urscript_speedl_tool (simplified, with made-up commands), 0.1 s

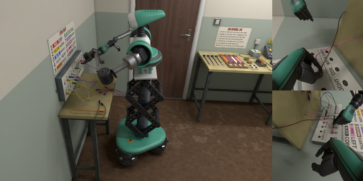R -346 793 1967, -73 66 17, -23 -1 -97, 10, tips 15 29 124, 15 65 126, 6 44 74, -10 40 66, -22 39 60. L -434 756 1678, -74 67 2, -3 -1 -100, 1, tips 15 -34 124, 16 -56 125, 6 -45 63, -10 -43 56, -22 -42 51. Base. Camera 1768, 2 52 85, 100 -4 0

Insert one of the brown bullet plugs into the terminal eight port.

right: speedl(in_tool([0.000, 0.000, 0.000, 0.00, 0.00, 0.00]), a=5)
right: rq_move(229)
right: set_thumb([0.000, 0.000, 0.000])
right: set_index([0.000, 0.000, 0.000])
right: set_middle([0.000, 0.000, 0.000])
right: set_ring([0.000, 0.000, 0.000])
right: set_little([0.000, 0.000, 0.000])
left: speedl(in_tool([-0.002, -0.009, 0.002, -0.04, 0.08, -0.09]), a=5)
left: rq_move(255)
left: set_thumb([0.000, 0.000, 0.000])
left: set_index([0.000, 0.000, 0.000])
left: set_middle([0.000, 0.000, 0.000])
left: set_ring([0.000, 0.000, 0.000])
left: set_little([0.000, 0.000, 0.000])
set_base([0.000, 0.000, 0.00])
